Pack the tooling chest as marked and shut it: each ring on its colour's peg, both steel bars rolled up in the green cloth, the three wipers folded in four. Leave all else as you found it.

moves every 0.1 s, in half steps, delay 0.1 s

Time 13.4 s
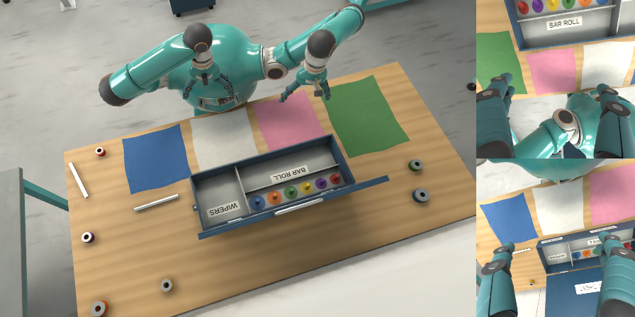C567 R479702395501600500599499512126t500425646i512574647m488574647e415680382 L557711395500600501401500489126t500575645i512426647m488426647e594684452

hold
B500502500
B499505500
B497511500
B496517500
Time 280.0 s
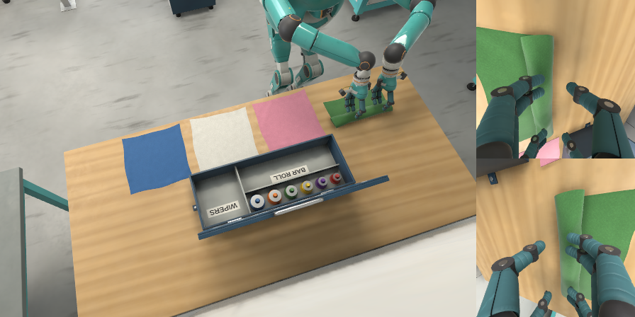C567 R625776420511592463474539588030t500476646i512524646m488522647e552715474 L655778430511592463525461411032t500525645i512476647m488476646e689724513

R503496486470500491500t500506500i500495500m500494500 L505496485468500492500t500495500i500505500m500505500
R504500488471500493500t500506500i500495500m500494500 L503500486471500493500t500495500i500505500m500505500
R502502489471500493500t500506500i500495500m500494500 L501502487471500493500t500495500i500505500m500505500
R502504489470500491500t500506500i500495500m500494500 L504506488470500491500t500495500i500505500m500505500
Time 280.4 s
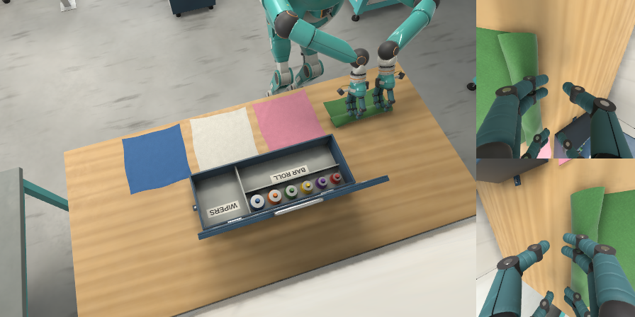C567 R627775417516581443478559578017t500483646i512519646m488515647e548711474 L656777426517581443522441423021t500519645i512482647m488481646e694724516

R504506488470500491500t500506500i500495500m500494500 L504504488468500492500t500495500i500505500m500505500e513504506
R504506488471500493500t500506500i500495500m500494500 L504506488468500492500t500495500i500505500m500505500
R504506488470500494500t500506500i500495500m500494500 L502504489470500491500t500495500i500505500m500505500
R503506486468500492500t500506499i500495500m500494499 L504506488471500493500t500495500i500505500m500505500
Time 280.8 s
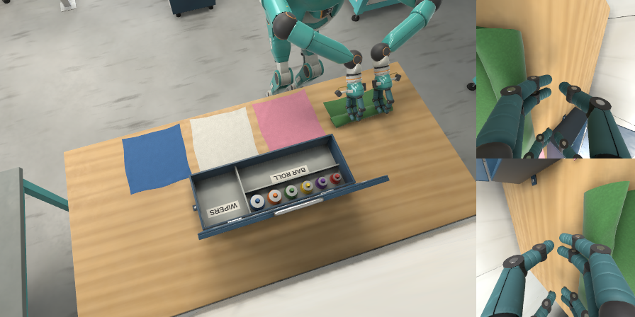C567 R627775414521563425483578560002t500491646i512513647m488508647e547713474 L657778423522562425517422440008t500512645i512488647m488487647e697727517

R502510489470498491500i500495500e503520493 L504506488471500493500t500495500i500505500m500505500
R503508491470498491500t500502500i500495500e506520494 L502508489468500492500t500495500i500505500m500505500
R503508491473500492500t500501500i500495500m500499500 L501508490471500493500t500496500i500505500m500505500
R503516493482500495500i500499500 L501518494482500495500t500499500i500501500m500501500
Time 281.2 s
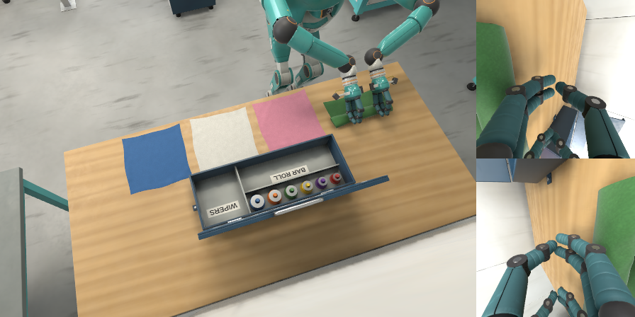C567 R628777411525544414488590542000t500494646i512507647m488505647e548717472 L658779420525543413512410458000t500507645i512493647m488493647e698732517

R502520496t500505498i500497499m500496499 L499520496t500496498i500504498m500503498
R501512497t500509496i500495497m500492497 L501514497t500492496i500506497m500506497
R499506498t500511495i500493497m500490496 Lt500489495i500508497m500508497
Li500507497
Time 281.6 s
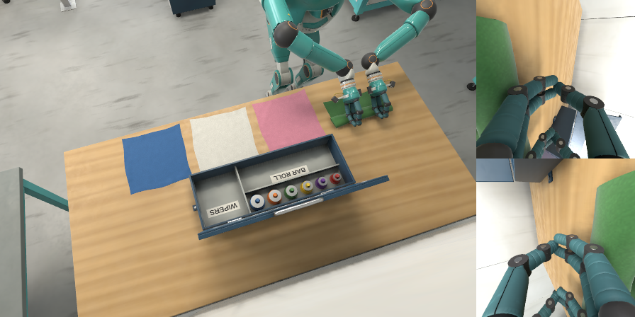C567 R628780410525541412489591539000t500497645i512505646m488503646e548720472 L658782420526540412511409461000t500504644i512496646m488496645e697735516

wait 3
Ri500494497
hold
hold
R500502500 L500502500
R500506500 L500506500
R500510500 L500510500
R500510500 L500510500
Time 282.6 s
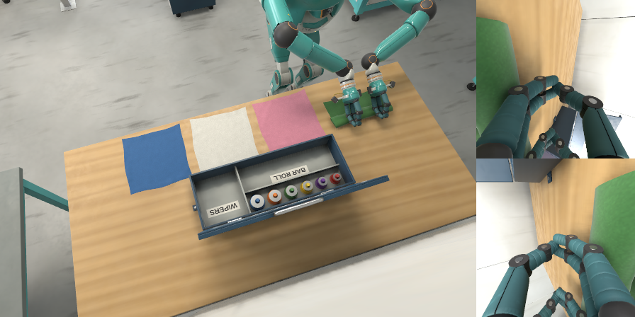C567 R628780410525541412489591539000t500497645i512504645m488503646e549721472 L658783420526541412511409461000t500503644i512496646m488496646e697736516

hold
L500502500
hold
hold
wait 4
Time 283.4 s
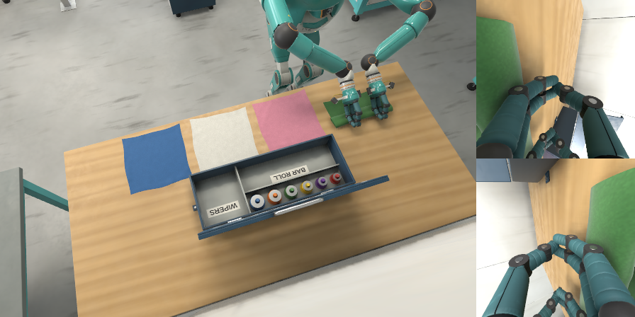C567 R628781410525541412489591539000t500497645i512504645m488503646e549722471 L658784420526541412511409461000t500503644i512496646m488496646e697736516

hold
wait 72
R499502503 L498502504
R498502508 L497502507
R495502515 L497502514
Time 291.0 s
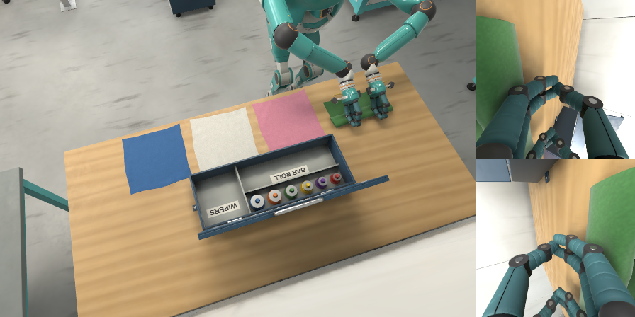C567 R628782411525541412489591539000t500497645i512504645m488503646e548722471 L658784420526541412511409461000t500503644i512496646m488496646e697736516

R495502518 L495502518
R494502520 L494502520
R494502520i500495498 L494504520
R496502519e501494502 L496504519
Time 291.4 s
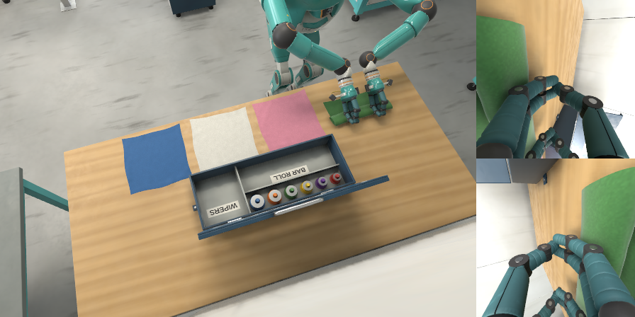C567 R627782415525541412489591539000t500497645i512504645m488503646e547721471 L656784425525541412511409461000t500503644i512496646m488496646e699736517

R496502519e503492501 L496502519e504496502
R494500520 L494502520e505494504
R495500518 L495502518e505496504
R495502515 L495504515e504500502
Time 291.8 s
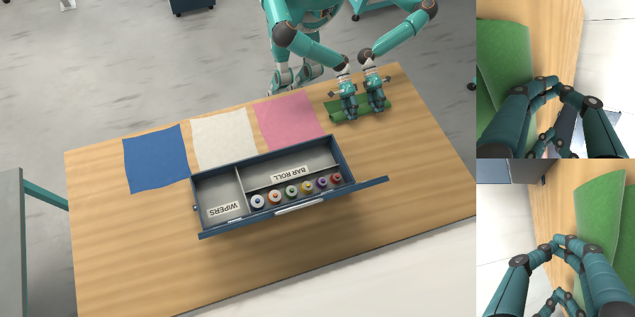C567 R626782420525541412489591539000t500497645i512504645m488503646e547720472 L655784429525541412511409461000t500503644i512497645m488497646e700736518

R498500511 L498502511
hold
hold
hold
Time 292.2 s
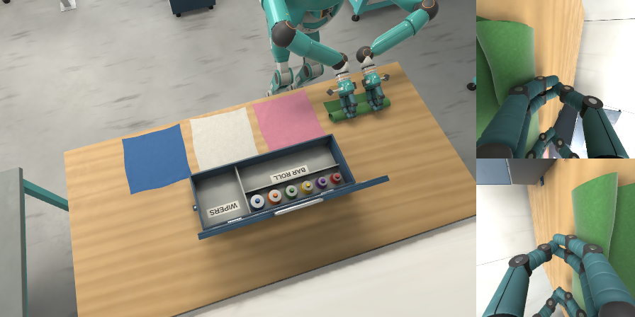C567 R625782421525541412489591539000t500497645i512504645m488503646e546720472 L655784430525541412511409461000t500503644i512497645m488497646e700736518

R500502500 L500502500
hold
hold
hold
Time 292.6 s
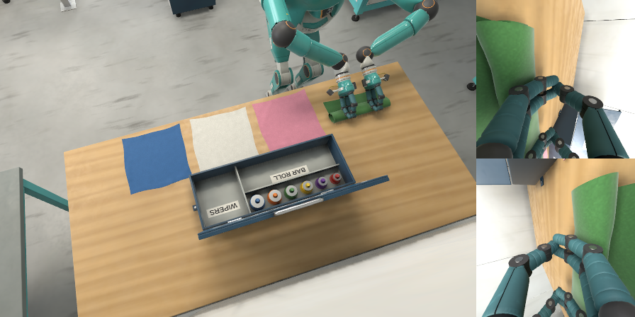C567 R625782421525541412489591539000t500497645i512504645m488503646e546720472 L655784430526541412511409461000t500503644i512497645m488497646e700736518

hold
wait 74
R498500504 L501502504
R497500509 L498502511
R497500517 L497502517
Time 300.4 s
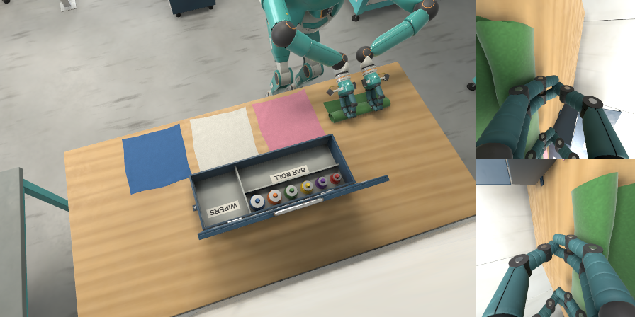C567 R625782422525541412489591539000t500497645i512504645m488503646e546720472 L655784431526541412511409461000t500503644i512497645m488497646e700736518

R495500522 L494502520
R494500523 L494502523
R494500523 L494500523
R494500523 L494500523
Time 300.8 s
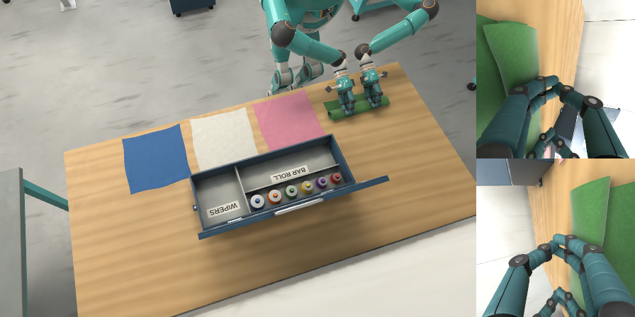C567 R624782426525541412489591539000t500497645i512504645m488503646e545719472 L653784436526541412511409461000t500503644i512497645m488497646e701736519

R494500523e501494502 L494500523
R493500519e501494502 L493500519
R497500514e503498501 L496500512
Re503498501 L499500506
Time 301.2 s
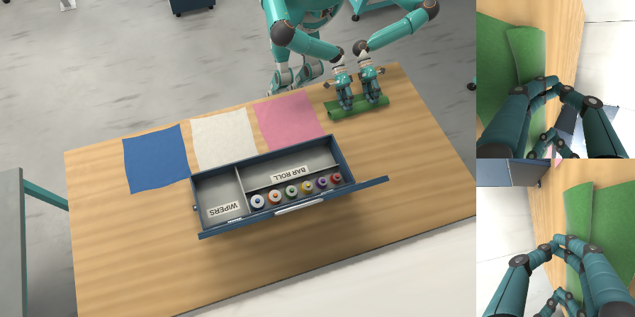C567 R622782431525541412489591539000t500497645i512504645m488503646e545718472 L652784440526541412511409461000t500503644i512496646m488496646e702736519

R499502503 Li500506497
hold
R500498500t500505498i500497499m500495498 L500498500
Rt500501499i500501500m500498499
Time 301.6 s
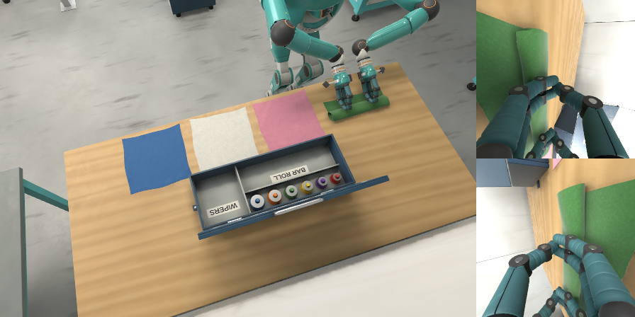C567 R622782432525541412489591539000t500497645i512504646m488503646e545718472 L652784441526541412511409461000t500503644i512496645m488496646e702736519

Rt500499500m500500499
Ri500501500m500500499
Rt500502499i500499500m500499499
Rm500498499
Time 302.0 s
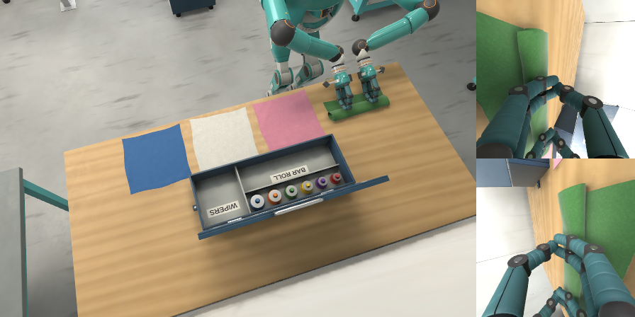C567 R622782431525541412489591539000t500496645i512505646m488504646e545718472 L652784441526541412511409461000t500503644i512496645m488496646e702736519

R500494500t500503499m500497499 L500494500
R500484500 L500484500
R502478492 L502478492
R506476477 L506478477e497482499
R511482462 L511482462e496484498
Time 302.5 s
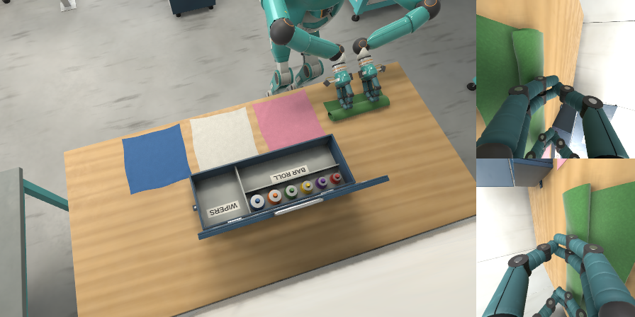C567 R623779430525541412489591539000t500496645i512505646m488504646e544716472 L652781440526541412511409461000t500503644i512496645m488496646e702734519

R512492453 L514490455e495496496
R514502452 L512500453t500498499i500502499m500501499e495500496
R514504455 L512502453t500499500i500501500m500499500
R510512465 L510512465t500500499i500501500
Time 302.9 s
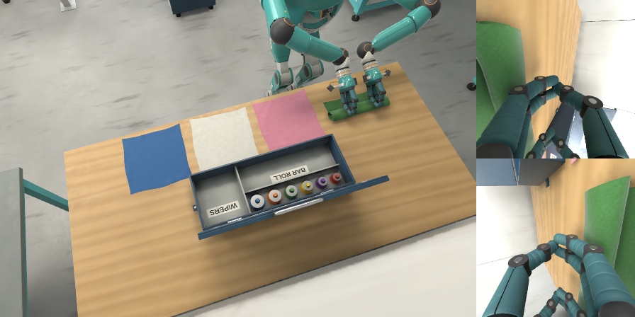C567 R625777422525541412489591539000t500496645i512505646m488504646e545717472 L655779431526541412511409461000t500503644i512496646m488496646e701733519

R505522482 L503522483t500499500i500501500
R501520497 L501522497m500502500
R499516503 L501518502
R498510508 L497510507t500498499
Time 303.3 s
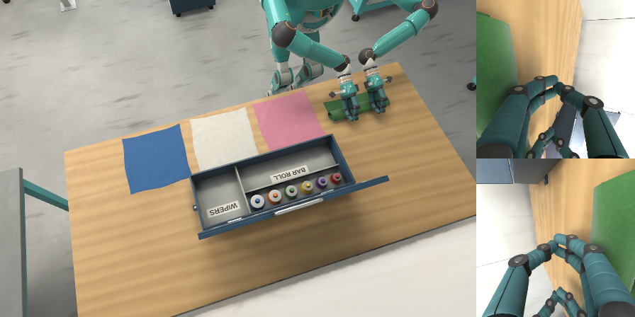C567 R626781417525541412489591539000t500496645i512505646m488504646e547721471 L656784426526541412511409461000t500504645i512495646m488495646e699736518

R495504515t500504499i500498499m500495499e501494502 L494504516t500494497i500505498m500504498
R493502522t500508496i500495497m500492497 L494502523t500490495i500508496m500507496
R492502524t500510495i500494497m500491496 L495502525i500508497
R492502524i500494497m500491496 L494504523i500507497
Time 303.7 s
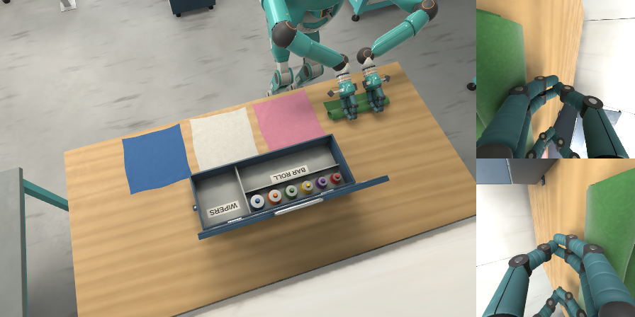C567 R626782420526541412489591539000t500496645i512505646m488503647e546720472 L655784429525541412511409461000t500503644i512496646m488496646e700736518

R492502524 L494504523e504496502
R494502523 L495504525e504494502
R494500523 L495502525
R495500525 L494502523
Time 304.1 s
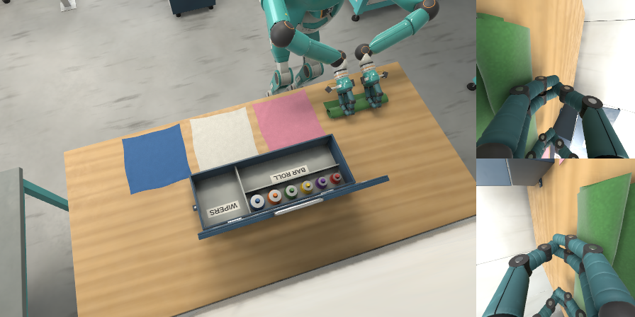C567 R624782426526541412489591539000t500497644i512504645m488503646e545719472 L654784435525541412511409461000t500503644i512497646m488497645e701736519

R494500523e504492502 L494502523
R494500523 L492502524m500506498
R495500525 L493502526
R494502520 L493502522
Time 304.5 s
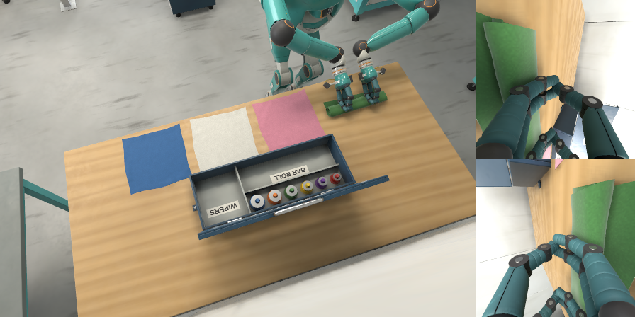C567 R622782431526541412489591539000t500497644i512504645m488503646e545718472 L652784440526541412511409461000t500503644i512497646m488497645e701736519

R495500515 L495500515m500506497
R497500509 L498500508
L501500504
hold
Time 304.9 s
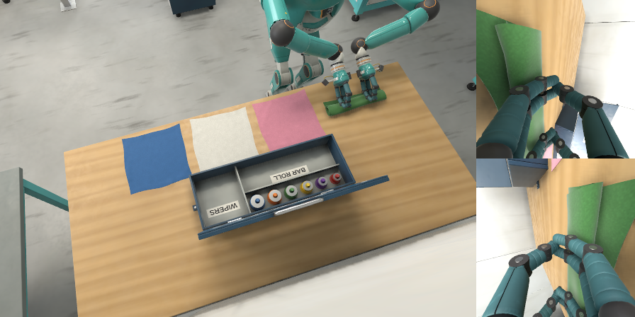C567 R622782434526541412489591539000t500497644i512504645m488503646e545718472 L651785443526541412511409461000t500503644i512497646m488497646e702736519

hold
hold
hold
hold
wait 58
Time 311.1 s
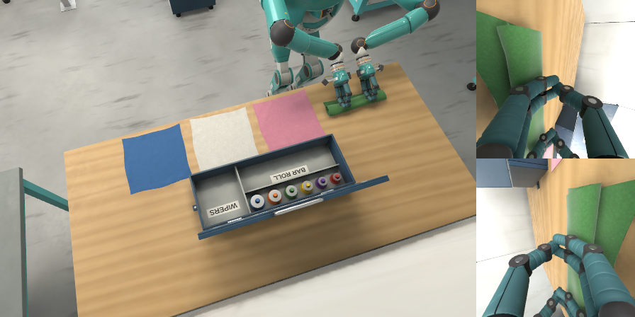C567 R621782434525541412489591539000t500497644i512504645m488503646e545718472 L651785444526541412511409461000t500503644i512497646m488497646e702736519

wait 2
R501490502 L498490501
R502480499 L499478498
R503474483 L505474482
R510478467 L510480467e497484499
R512492456 L512492456e496488498
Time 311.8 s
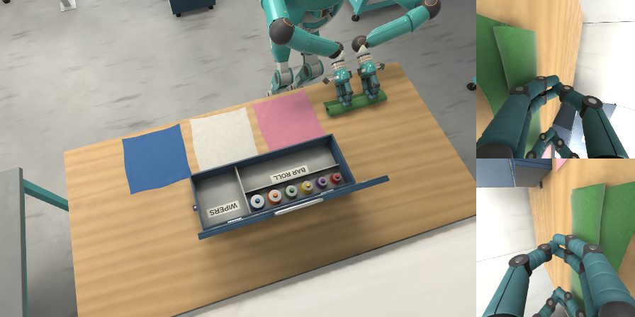C567 R622778432525541412489591539000t500497644i512504645m488503646e544716472 L652781441526541412511409461000t500503644i512497646m488497646e702733520

R512506456t500505498i500497499m500496498 L512504456t500494497i500505498m500504498
R507516471t500501499i500501500m500499499 L508516473t500498500i500501500m500501500
R503520491t500499500i500502501m500500499e511512498 L503520491t500500499i500499500m500499500
R500520500m500500499e509506499 L500520500t500500499
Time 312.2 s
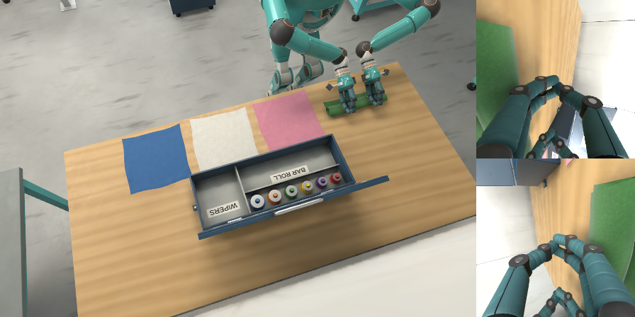C567 R624779425525541412489591539000t500497645i512504646m488503647e544718472 L654781434526541412511409461000t500503645i512497646m488496646e701734519

R499514503t500501499i500499500m500499499 L498512504t500500499
R498506511t500504498i500498499m500496499 L497506509t500496499i500503499m500503499
R494504520t500508497i500495498m500492498 L495506518t500492497i500507498m500506498
R493502522t500510496i500494497m500490497 L494504523t500490496i500508497m500507497
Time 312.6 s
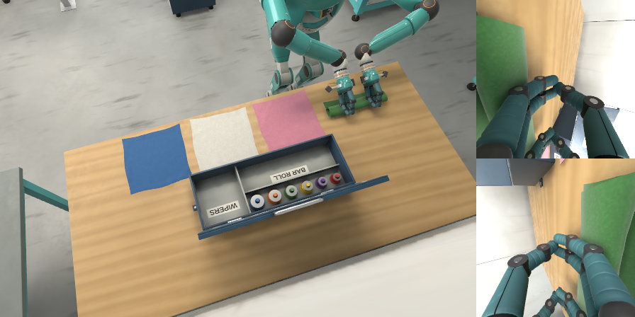C567 R624782426525541412489591539000t500496644i512505646m488504646e545719472 L654784435526541412511409461000t500504644i512496646m488496646e701736519

R494502520i500494497m500491496 L494504523
R494502520 L494504520
R494502523 L494502520t500491496
R493502522 L494502523e500496500
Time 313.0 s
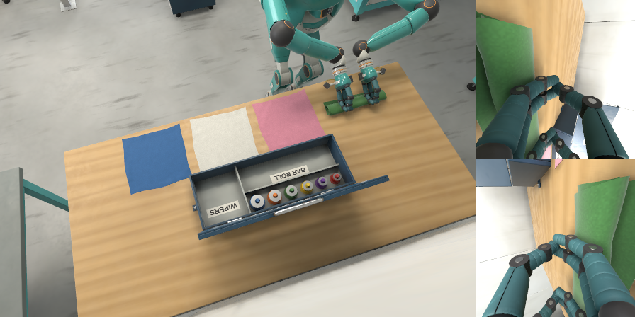C567 R622782431526541412489591539000t500497645i512504645m488502647e545719472 L652784440526541412511409461000t500503644i512497646m488497646e702736519

R494502520 L494502523
R494500520 L495502522
R494500520e504492502 L495502522
R495500522 L495502522
